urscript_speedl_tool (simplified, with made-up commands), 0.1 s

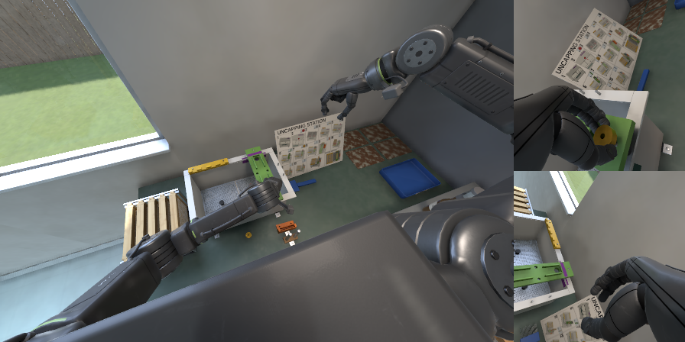R 215 319 398, 0 100 0, -81 0 58, 27, tips 12 19 104, 20 59 105, 5 59 105, -8 34 56, -18 33 50. L 67 593 274, 3 100 0, -35 1 -94, 20, tips 12 -21 104, 20 -53 105, 5 -54 105, -9 -35 47, -18 -34 43. Base. Head -19 57. Camera 865, 0 84 54, 100 0 0

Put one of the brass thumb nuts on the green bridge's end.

right: speedl(in_tool([0.000, 0.000, 0.000, 0.00, 0.00, 0.00]), a=5)
right: rq_move(168)
right: set_thumb([0.000, 0.000, 0.000])
right: set_index([0.000, 0.000, 0.000])
right: set_middle([0.000, 0.000, 0.000])
right: set_ring([0.000, 0.000, 0.000])
right: set_little([0.000, 0.000, 0.000])
left: speedl(in_tool([-0.001, 0.003, 0.004, 0.01, 0.04, 0.04]), a=5)
left: rq_move(239)
left: set_thumb([0.000, 0.000, 0.000])
left: set_index([0.000, 0.000, 0.000])
left: set_middle([0.000, 0.000, 0.000])
left: set_ring([0.000, 0.000, 0.000])
left: set_little([0.000, 0.000, 0.000])
set_base([0.000, 0.000, 0.00])
set_head([0.00, 0.00])
